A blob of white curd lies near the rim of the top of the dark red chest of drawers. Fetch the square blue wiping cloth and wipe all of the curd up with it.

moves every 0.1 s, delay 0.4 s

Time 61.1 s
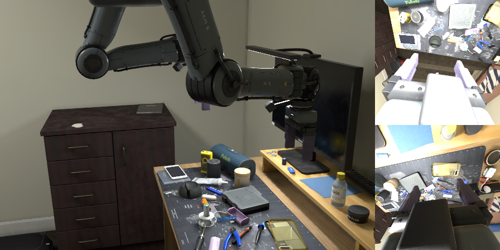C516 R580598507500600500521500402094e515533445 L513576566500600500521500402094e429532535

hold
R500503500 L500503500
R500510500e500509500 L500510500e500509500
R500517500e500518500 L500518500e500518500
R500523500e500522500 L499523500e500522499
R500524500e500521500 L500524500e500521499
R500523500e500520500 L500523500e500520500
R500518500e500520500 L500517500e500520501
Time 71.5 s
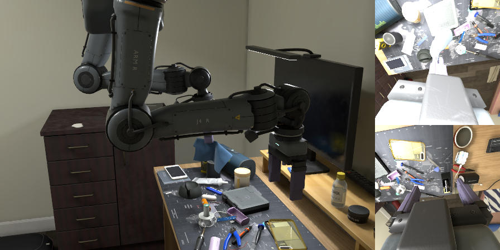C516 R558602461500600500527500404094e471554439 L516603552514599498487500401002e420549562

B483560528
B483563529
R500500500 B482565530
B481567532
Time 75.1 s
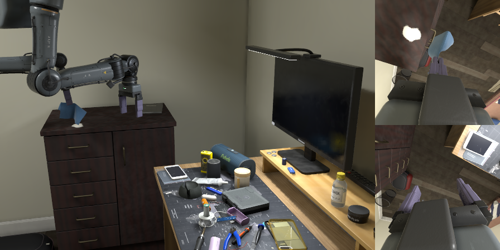C516 R439602640500600500574500432094e374554577 L355603696513599505541500409002e266549654

hold
hold
hold
hold
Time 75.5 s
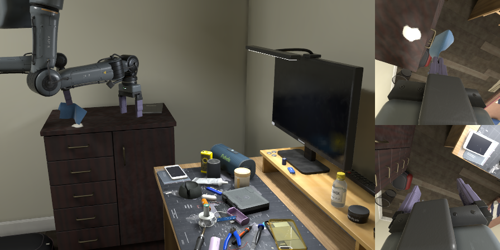C516 R439602640500600500574500432094e374554577 L355603696513599505541500409002e266549654

hold
hold
L503517506
L506535512
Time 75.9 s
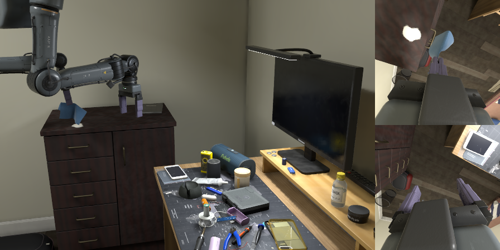C516 R439602640500600500574500432094e374554577 L355603696513599505541500409002e266549654

L508540513500500500500
L506537515
L500529520
L495519524
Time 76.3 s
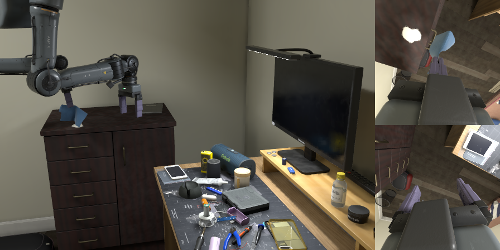C516 R438602640500600500574500432094e374554577 L356609698513599505541500409002e268549653

L491511526
L489506527
L488504527
L489503525
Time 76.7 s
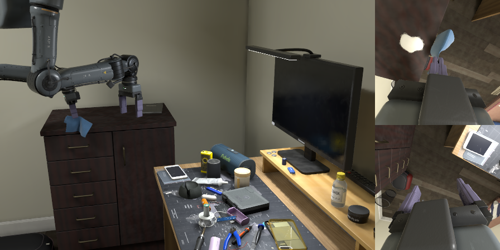C516 R439602640500600500574500432094e374554577 L357623706513599505541499409002e277551651

L494501515
hold
L499500500
hold
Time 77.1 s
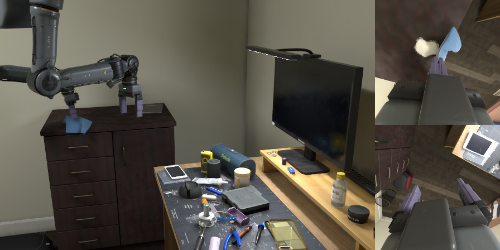C516 R439602640500600500574500432094e374554577 L352626718513599505541499409002e284552650

hold
L501500500
hold
hold
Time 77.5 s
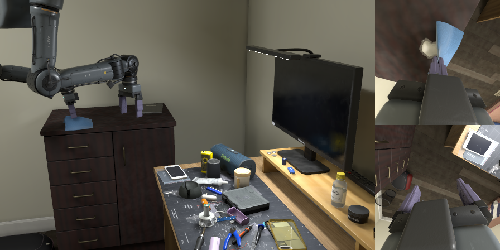C516 R439602640500600500574500432094e374554577 L351626720513599505541500409002e286552650

hold
hold
hold
hold
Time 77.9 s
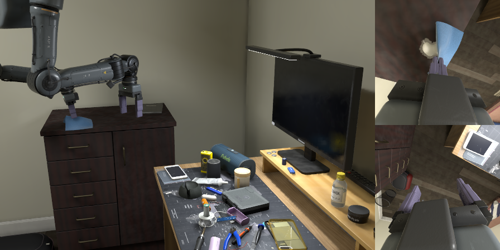C516 R439602640500600500574500432094e374554577 L351626720513599505541500409002e286553650

hold
hold
hold
hold
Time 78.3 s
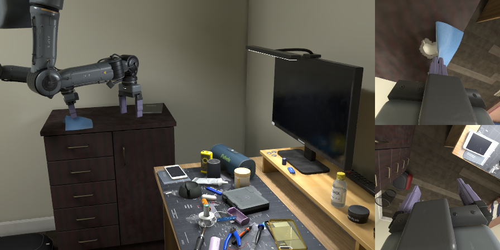C516 R439602640500600500574500432094e374554577 L351626720513599505541500409002e286553650

L500502507
L501505514
L500506517
L498506515
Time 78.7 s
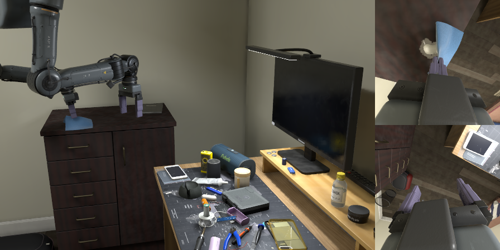C516 R439602640500600500574500432094e374554577 L351626720513599505541500409002e286553650

L492506511
L486506507
L484506505
L485506505
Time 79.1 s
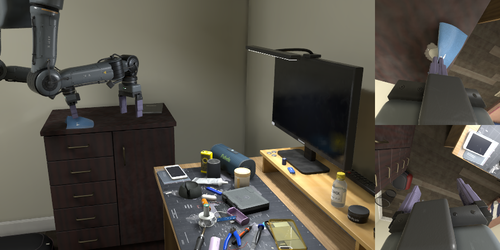C516 R439602640500600500574500432094e374554577 L351628726513599505541500409002e289553653

L492506508
L498506511
L505505513
L508505513
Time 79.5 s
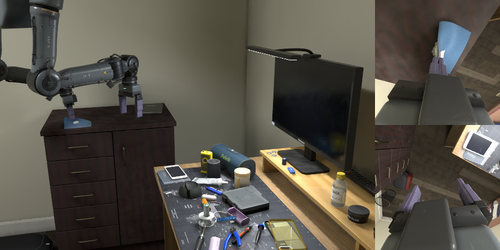C516 R439602640500600500574500432094e374554577 L345631729513599505541500409002e290553653

L508505513
L504505512
L494502508
L486500503
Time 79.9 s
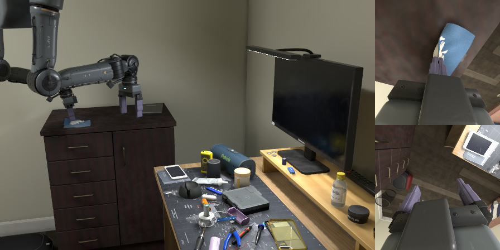C516 R439602640500600500574500432094e374554577 L345634734513599505541500409002e292554656

L482501500
L483500501
L491498505
L499497509
